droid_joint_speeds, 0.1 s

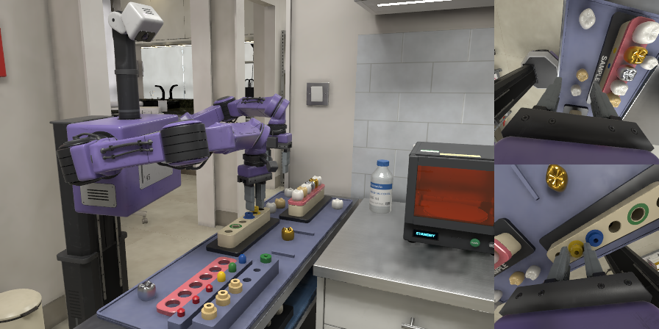R joints 102 12 84 97 -47 -102 -32, 415 53 80, 0 0 -100, -52 -85 0, 29. L joints 131 70 61 119 -37 -113 -18, 428 290 138, 0 0 -100, 98 -18 0, 55. Torso joints 748. Base. Camera 716 -1052 445, -28 94 -21, 96 28 -1

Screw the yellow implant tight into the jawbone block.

[-0.30, -0.01, 0.30, -0.03, -0.06, -0.39, -1.76, 0.69, 0.02, 0.00, 0.00, 0.00, 0.02, -0.02, 0.01, 0.41, -0.007, 0.000, 0.000, 0.00]
